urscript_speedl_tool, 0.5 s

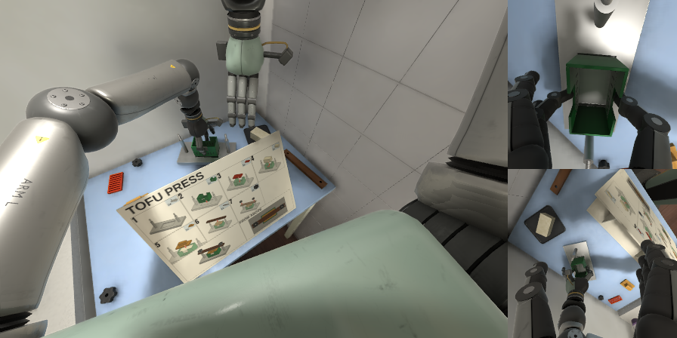R -18 266 392, 0 100 -1, -15 -1 -99, 126, tips 0 -75 145, 23 74 147, 0 74 147, -23 74 147. L -209 542 499, 2 100 2, 0 2 -100, 55, tips 0 39 145, 23 -79 145, 0 -34 146, -23 -79 145. Base. Camera 608, 0 82 57, 100 0 0

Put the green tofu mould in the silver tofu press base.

speedl(in_tool([0.000, 0.000, 0.000, 0.00, 0.00, 0.00]), a=5) # right
rq_move(0) # right
set_thumb([0.000, 0.000, 0.000]) # right
set_index([0.000, 0.000, 0.000]) # right
set_middle([0.000, 0.000, 0.000]) # right
set_ring([0.000, 0.000, 0.000]) # right
speedl(in_tool([0.000, 0.000, 0.028, 0.00, 0.00, 0.01]), a=5) # left
rq_move(175) # left
set_thumb([0.000, 0.004, 0.002]) # left
set_index([0.000, -0.003, 0.000]) # left
set_middle([0.000, -0.007, 0.004]) # left
set_ring([0.000, -0.003, 0.000]) # left
set_base([0.000, 0.000, 0.000])
